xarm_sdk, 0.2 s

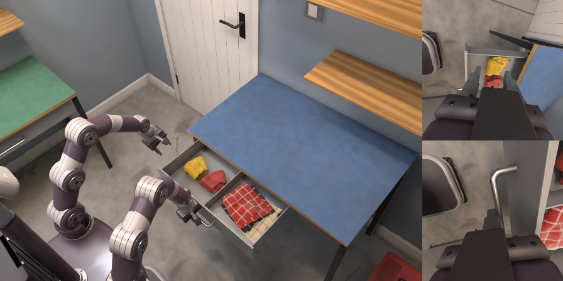R 439 -39 672, 12 0 -99, 99 0 12, 0. L 544 245 845, 31 0 -95, 95 0 31, 52. Base. Camera 68 -708 2066, 40 51 -76, 71 -70 -9
right.set_servo_cartesian([438.8, -39.1, 672.4, 173.2, -0.2, 89.9])
right.set_gripper_position(0)
left.set_servo_cartesian([543.5, 244.6, 844.9, 162.0, 0.3, 90.1])
left.set_gripper_position(467)
base.move(0.0, 0.0, 0.0)

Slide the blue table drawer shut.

right.set_servo_cartesian([455.2, -39.9, 671.6, 171.2, -0.3, 89.9])
left.set_servo_cartesian([543.6, 244.6, 844.9, 162.0, 0.2, 90.1])
base.move(-0.1, 0.0, 0.0)
